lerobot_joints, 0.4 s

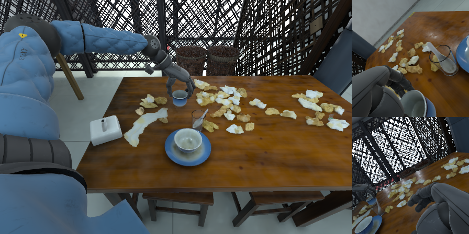R joints 75 69 -66 120 123 -30 26, 503 -133 168, -31 85 -43, 94 34 0, 80, tips 16 -2 124, 28 94 125, 6 95 125, -17 95 121. L joints -36 112 37 89 130 -44 -50, 601 429 94, 5 5 -100, -68 74 0, 58, tips 16 -10 123, 27 -83 125, 6 -85 125, -15 -77 121. Torso joints 174. Camera 200 59 458, 53 52 -67, 70 -71 0
{"right_j1.pos": 74.8, "right_j2.pos": 69.3, "right_j3.pos": -65.6, "right_j4.pos": 120.0, "right_j5.pos": 123.0, "right_j6.pos": -30.0, "right_j7.pos": 26.3, "right_grip.pos": 83, "right_thumb_x.pos": 16.4, "right_thumb_y.pos": -1.9, "right_thumb_z.pos": 123.7, "right_index_x.pos": 27.9, "right_index_y.pos": 94.3, "right_index_z.pos": 124.9, "right_middle_x.pos": 5.6, "right_middle_y.pos": 95.1, "right_middle_z.pos": 125.1, "right_ring_x.pos": -16.9, "right_ring_y.pos": 94.7, "right_ring_z.pos": 121.3, "left_j1.pos": -36.4, "left_j2.pos": 112.1, "left_j3.pos": 37.5, "left_j4.pos": 88.8, "left_j5.pos": 129.7, "left_j6.pos": -43.8, "left_j7.pos": -49.8, "left_grip.pos": 60, "left_thumb_x.pos": 16.1, "left_thumb_y.pos": -9.6, "left_thumb_z.pos": 123.5, "left_index_x.pos": 26.8, "left_index_y.pos": -82.9, "left_index_z.pos": 125.0, "left_middle_x.pos": 5.6, "left_middle_y.pos": -84.7, "left_middle_z.pos": 124.7, "left_ring_x.pos": -15.3, "left_ring_y.pos": -77.2, "left_ring_z.pos": 121.1, "t1.pos": 174.1}

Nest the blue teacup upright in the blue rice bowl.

{"right_j1.pos": 74.8, "right_j2.pos": 69.2, "right_j3.pos": -65.6, "right_j4.pos": 119.9, "right_j5.pos": 123.0, "right_j6.pos": -30.1, "right_j7.pos": 26.3, "right_grip.pos": 83, "right_thumb_x.pos": 16.6, "right_thumb_y.pos": -1.8, "right_thumb_z.pos": 123.8, "right_index_x.pos": 27.7, "right_index_y.pos": 94.6, "right_index_z.pos": 124.8, "right_middle_x.pos": 5.6, "right_middle_y.pos": 95.3, "right_middle_z.pos": 125.1, "right_ring_x.pos": -16.5, "right_ring_y.pos": 94.9, "right_ring_z.pos": 121.3, "left_j1.pos": -19.8, "left_j2.pos": 103.0, "left_j3.pos": 35.4, "left_j4.pos": 104.8, "left_j5.pos": 121.7, "left_j6.pos": -55.7, "left_j7.pos": -43.6, "left_grip.pos": 45, "left_thumb_x.pos": 18.6, "left_thumb_y.pos": -33.6, "left_thumb_z.pos": 120.4, "left_index_x.pos": 25.9, "left_index_y.pos": -68.5, "left_index_z.pos": 123.7, "left_middle_x.pos": 5.6, "left_middle_y.pos": -75.1, "left_middle_z.pos": 123.4, "left_ring_x.pos": -15.5, "left_ring_y.pos": -77.0, "left_ring_z.pos": 121.1, "t1.pos": 174.1}
